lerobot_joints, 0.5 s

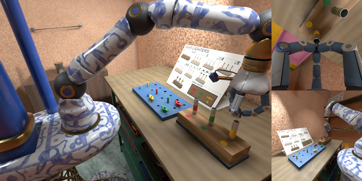R joints 13 49 -45 64 33 79 -64, 526 -332 166, 0 0 -100, 98 19 0, 7, tips 0 -12 131, 9 6 131, -10 6 131. Torso joints 526. Base. Camera 102 -544 456, 33 83 -45, 92 -40 -6
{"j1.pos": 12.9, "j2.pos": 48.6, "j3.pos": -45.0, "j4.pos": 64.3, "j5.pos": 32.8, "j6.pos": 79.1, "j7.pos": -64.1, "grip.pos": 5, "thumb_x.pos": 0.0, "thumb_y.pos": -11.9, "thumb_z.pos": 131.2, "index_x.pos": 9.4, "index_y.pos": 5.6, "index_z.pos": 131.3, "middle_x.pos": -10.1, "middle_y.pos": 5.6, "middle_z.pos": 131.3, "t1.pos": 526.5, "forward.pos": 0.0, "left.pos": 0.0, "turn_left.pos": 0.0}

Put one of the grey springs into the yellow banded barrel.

{"j1.pos": 12.6, "j2.pos": 49.0, "j3.pos": -44.5, "j4.pos": 66.1, "j5.pos": 33.0, "j6.pos": 77.1, "j7.pos": -64.5, "grip.pos": 0, "thumb_x.pos": 0.0, "thumb_y.pos": -7.3, "thumb_z.pos": 128.1, "index_x.pos": 2.7, "index_y.pos": 2.4, "index_z.pos": 127.2, "middle_x.pos": -2.9, "middle_y.pos": 1.4, "middle_z.pos": 126.1, "t1.pos": 526.5, "forward.pos": -0.2, "left.pos": 0.1, "turn_left.pos": 0.0}
